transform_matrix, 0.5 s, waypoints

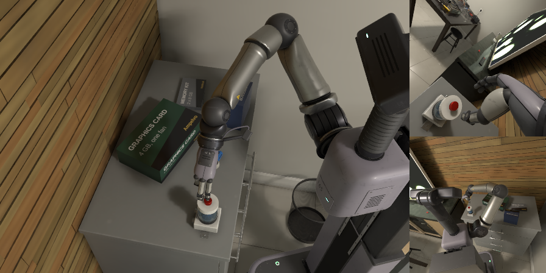R 426 -69 194, 0 0 -100, 50 87 0, 53, tips 11 7 104, 20 72 105, 4 72 105, -8 35 51. Base. Camera 569 465 1048, -15 -63 -76, -97 23 1
matrix: -0.865 0.501 0.002 0.426 0.501 0.865 -0.002 -0.069 -0.003 -0.001 -1.000 0.194; gripper: 0.053; thumb: 0.011 0.007 0.104; index: 0.020 0.072 0.105; middle: 0.004 0.072 0.105; ring: -0.008 0.035 0.051
base: 0.000 0.000 0.000

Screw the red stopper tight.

matrix: -0.973 0.231 0.004 0.427 0.231 0.973 0.000 -0.074 -0.004 0.001 -1.000 0.228; gripper: 0.062; thumb: 0.013 0.002 0.104; index: 0.020 0.076 0.105; middle: 0.005 0.076 0.105; ring: -0.008 0.034 0.055
